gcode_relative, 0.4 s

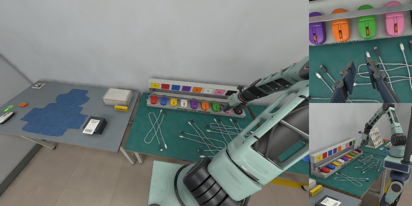R 511 -281 177, 27 5 -96, 15 -99 -1, 27. Base. Camera -3 147 770, 64 9 -76, 14 -99 0

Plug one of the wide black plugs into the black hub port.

G91 G1 X14.1 Y-93.4 Z-47.7 A0.6 B-3.2 C1.5 S27.1
